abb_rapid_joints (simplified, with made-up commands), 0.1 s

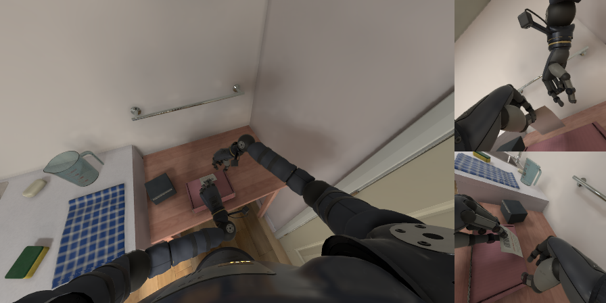R joints 33 21 -45 78 62 -62 -30, 529 -51 150, -12 7 -99, 48 88 0, 13, tips 15 27 124, 15 66 125, 6 44 75, -10 40 66, -21 39 59. L joints 17 6 -83 73 -77 -95 116, 458 13 159, 85 19 -49, -45 -23 -86, 0, tips 15 -44 123, 16 -54 125, 7 -45 62, -10 -43 56, -22 -42 51. Torso joints 906. Base. Head -10 52. Camera 124 -14 810, 61 -11 -79, -17 -98 0
T_ROB_R: MoveAbsJ [33.3,20.9,-44.8,78.0,61.6,-61.6,-30.1], v10, fine, tool0;
T_ROB_R: g_MoveTo 12.6;
T_ROB_R: Set_thumb [14.8,27.2,124.0];
T_ROB_R: Set_index [15.0,65.8,125.5];
T_ROB_R: Set_middle [6.5,43.8,74.6];
T_ROB_R: Set_ring [-9.7,40.3,65.9];
T_ROB_R: Set_little [-21.3,39.3,59.5];
T_ROB_L: MoveAbsJ [16.9,6.2,-83.3,72.5,-76.8,-95.3,116.4], v10, fine, tool0;
T_ROB_L: g_MoveTo 0.0;
T_ROB_L: Set_thumb [15.1,-44.1,123.3];
T_ROB_L: Set_index [16.3,-54.2,125.0];
T_ROB_L: Set_middle [6.6,-45.0,62.5];
T_ROB_L: Set_ring [-9.9,-42.9,56.0];
T_ROB_L: Set_little [-21.9,-41.9,51.0];
Set_torso [905.7];
Set_base [0.0,0.0,0.0];
Set_head [-10.1,51.9];

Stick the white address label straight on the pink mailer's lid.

T_ROB_R: MoveAbsJ [35.1,18.0,-46.7,73.7,64.8,-62.9,-37.8], v200, fine, tool0;
T_ROB_R: Set_index [14.7,65.9,125.6];
T_ROB_R: Set_middle [6.4,43.7,74.6];
T_ROB_R: Set_little [-21.1,39.4,59.6];
T_ROB_L: MoveAbsJ [16.6,5.0,-83.9,68.5,-76.6,-95.3,119.4], v200, fine, tool0;
T_ROB_L: Set_thumb [16.2,-54.1,118.9];
T_ROB_L: Set_index [18.9,-41.4,119.9];
T_ROB_L: Set_middle [6.6,-45.0,62.4];
T_ROB_L: Set_ring [-9.9,-43.2,55.8];
T_ROB_L: Set_little [-21.3,-41.2,50.9];
Set_base [-0.1,0.0,0.0];
